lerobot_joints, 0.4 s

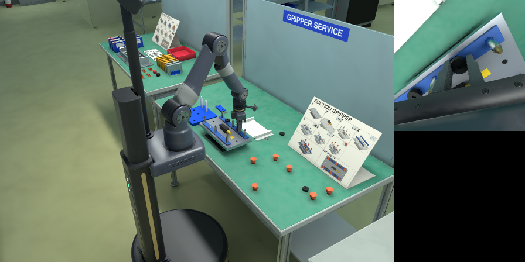R joints -7 45 102 0 32 -152, 449 48 89, 0 0 -100, -36 -93 0, 27. Torso joints 582. Base. Camera -480 -1325 1140, 37 76 -54, 88 -47 -5
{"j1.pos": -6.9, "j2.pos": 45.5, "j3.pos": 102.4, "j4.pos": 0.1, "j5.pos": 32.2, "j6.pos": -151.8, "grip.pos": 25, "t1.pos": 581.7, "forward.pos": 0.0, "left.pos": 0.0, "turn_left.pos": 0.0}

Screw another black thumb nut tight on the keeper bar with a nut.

{"j1.pos": -6.8, "j2.pos": 45.5, "j3.pos": 102.5, "j4.pos": 0.2, "j5.pos": 32.1, "j6.pos": -122.1, "grip.pos": 0, "t1.pos": 581.7, "forward.pos": 0.0, "left.pos": 0.1, "turn_left.pos": 0.0}
